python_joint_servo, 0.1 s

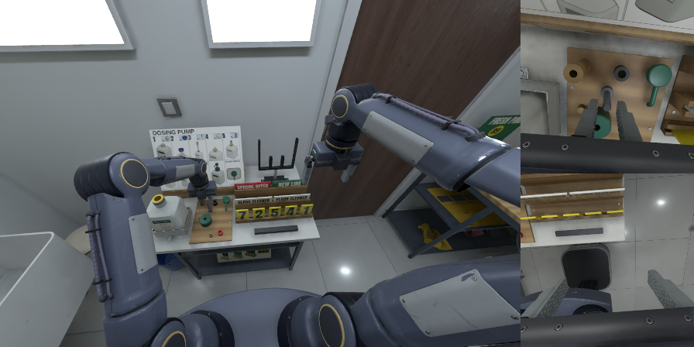R joints 3 2 17 93 -20 90 15, 377 -237 1180, 0 0 -100, 0 -100 0, 110. L joints -6 50 -5 81 -21 52 16, 556 183 881, 0 0 -100, 0 -100 0, 25. Torso joints 536. Base. Camera 54 -9 1552, 70 -8 -71, -11 -99 0
right.servo_j([0.051, 0.040, 0.296, 1.623, -0.350, 1.568, 0.264])
right.gripper.move(0.110)
left.servo_j([-0.098, 0.878, -0.083, 1.411, -0.366, 0.903, 0.278])
left.gripper.move(0.025)
torso.move(0.536)
base.move(0.000, 0.000, 0.000)

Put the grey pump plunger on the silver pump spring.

left.servo_j([-0.092, 0.896, -0.086, 1.416, -0.369, 0.878, 0.280])
